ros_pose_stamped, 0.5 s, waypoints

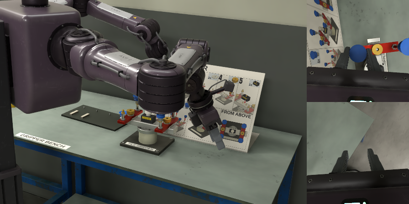R 391 -403 184, 37 -20 -90, -49 -87 0, 43. L 543 -54 156, 9 -41 -91, -98 -20 -1, 35. Base. Camera -486 -1145 714, 61 71 -35, 77 -64 3
right_pose: {position: {x: 0.3909, y: -0.4035, z: 0.1841}, orientation: {x: 0.944, y: -0.245, z: 0.212, w: 0.053}}
right_gripper: {position: 0.0433}
left_pose: {position: {x: 0.5429, y: -0.0536, z: 0.1562}, orientation: {x: 0.756, y: -0.618, z: 0.168, w: 0.133}}
left_gripper: {position: 0.0354}
base: {forward: 0.0000, left: 0.0000, turn_left: 0.000}

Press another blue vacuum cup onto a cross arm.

right_pose: {position: {x: 0.3937, y: -0.4032, z: 0.1821}, orientation: {x: 0.945, y: -0.245, z: 0.211, w: 0.054}}
left_pose: {position: {x: 0.5445, y: -0.0549, z: 0.1582}, orientation: {x: 0.760, y: -0.615, z: 0.162, w: 0.131}}
left_gripper: {position: 0.0000}
base: {forward: 0.0000, left: -0.0001, turn_left: 0.000}
